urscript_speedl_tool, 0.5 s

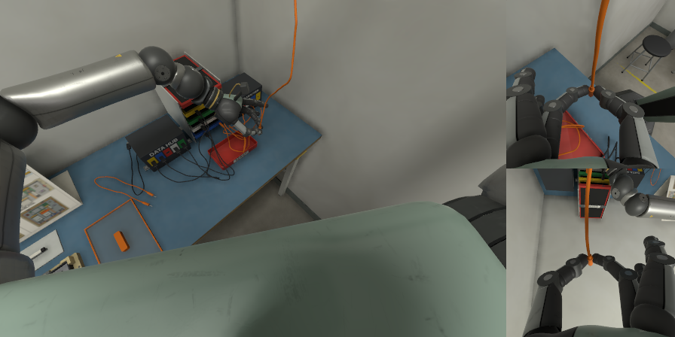R 10 20 423, -55 69 47, -64 1 -77, 3, tips 0 -12 144, 23 82 144, 0 9 146, -23 78 145. L 17 446 392, 78 62 -9, -12 0 -99, 3, tips 0 12 144, 23 -85 142, 0 -8 146, -23 -81 144. Base. Camera 660, 0 88 48, 100 0 0

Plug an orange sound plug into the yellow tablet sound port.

speedl(in_tool([0.140, -0.124, 0.131, 0.04, 0.06, 0.04]), a=5) # right
rq_move(255) # right
set_thumb([0.000, 0.000, 0.000]) # right
set_index([0.000, 0.000, 0.000]) # right
set_middle([0.000, 0.000, 0.000]) # right
set_ring([0.000, 0.000, 0.000]) # right
speedl(in_tool([0.024, 0.020, -0.124, 0.03, -0.48, 0.28]), a=5) # left
rq_move(255) # left
set_thumb([0.000, 0.000, 0.000]) # left
set_index([0.000, 0.002, 0.001]) # left
set_middle([0.000, 0.000, 0.000]) # left
set_ring([0.000, 0.000, 0.000]) # left
set_base([0.000, 0.000, 0.000])
